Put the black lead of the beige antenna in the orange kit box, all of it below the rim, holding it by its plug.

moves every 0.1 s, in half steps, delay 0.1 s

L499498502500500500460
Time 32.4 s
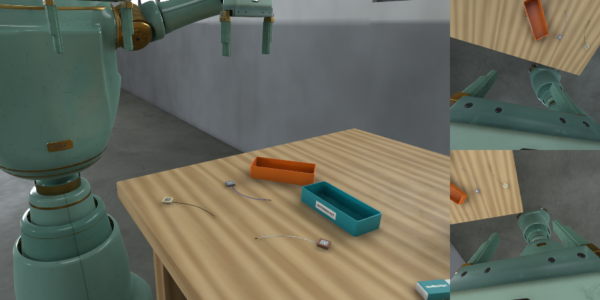C520 R439514404500600500419500441110e373467373 L510519454501600500419501441110e501483524

L493504489500500500460
R499498502 L485514472500500500460e508502478
L474526450500500500466
L465536429500498500500
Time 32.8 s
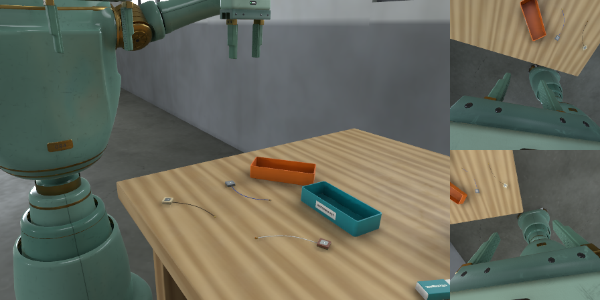C520 R439514404500600500419500442110e373467374 L508522450501600500419501441043e501483521

R498500499 L460540420
L457542417
L457542417
L460542417497498500500
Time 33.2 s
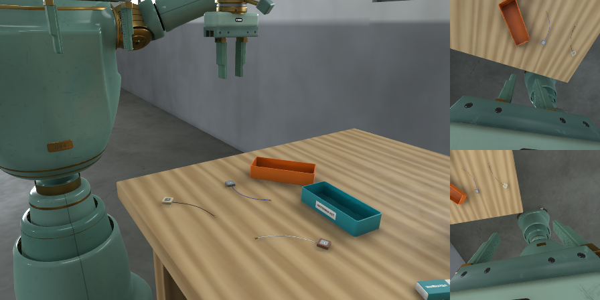C520 R439514404500600500419500441110e373467373 L499531432501600501419501441036e503479506

L460542417
L458542416
L458542416
L461544416497498500500
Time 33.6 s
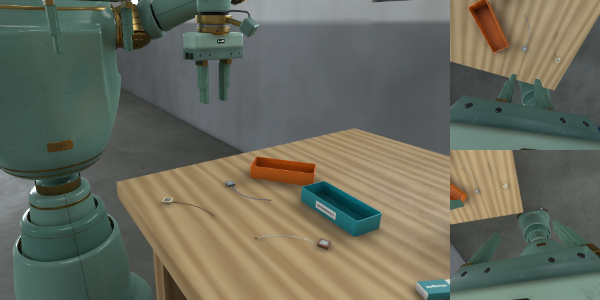C520 R439514404500600500419500442110e373467373 L490541413500600501420501440036e503479487

L463546417
L464548418
L473554420
L483562426498498499500
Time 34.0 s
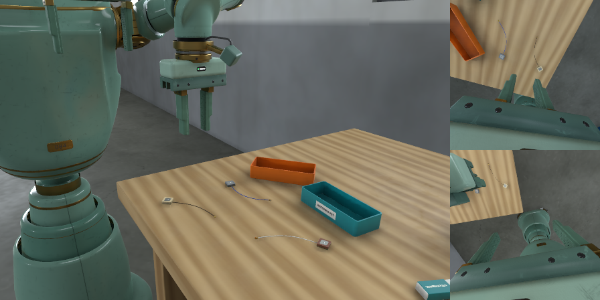C520 R439514404500600500419500441110e373467373 L482551395500600501420501439036e498483467

L496562442
L510552466
L512532486
L508512496
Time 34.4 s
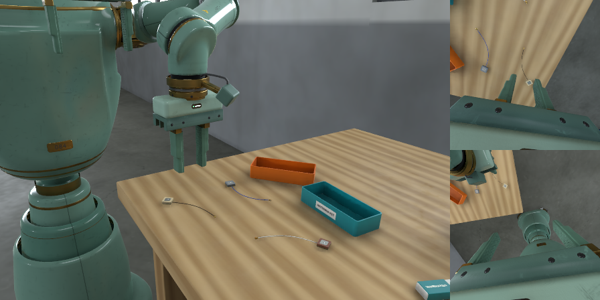C520 R439514403500600500419500442110e373467373 L482564384500600501421501439036e493492454

hold
hold
hold
hold
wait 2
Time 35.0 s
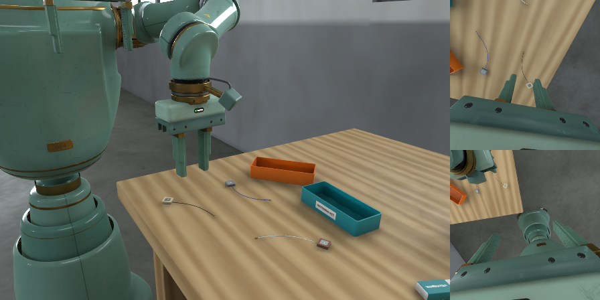C520 R439514404500600500419500442110e373467373 L483565384500600500421500439036e493493454

hold
L516522490500500500480
L532546480499502502500
L536558475499504502500
L533558476500504500500
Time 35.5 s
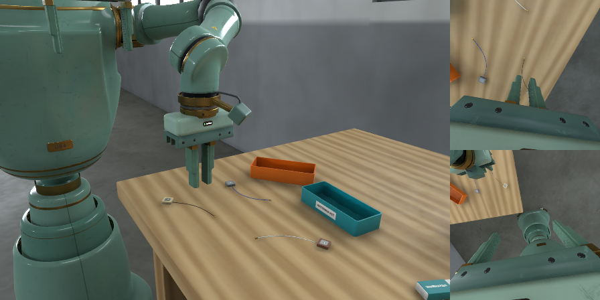C520 R439514404500600500419500442110e373467373 L487571381499600500420500440016e493498452

L524548481498504499500
L516534487498504499500
L508518494
hold
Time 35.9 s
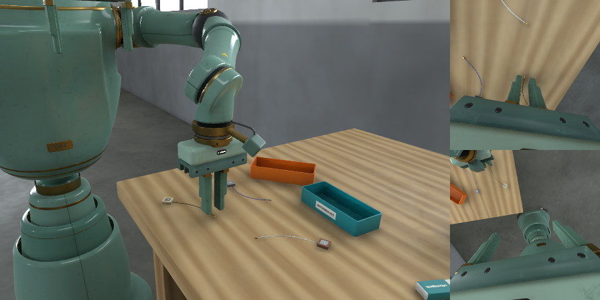C520 R439514404500600500419500442110e373467373 L492580377499600500419500442016e489507448

hold
hold
hold
L500504500
L501506498
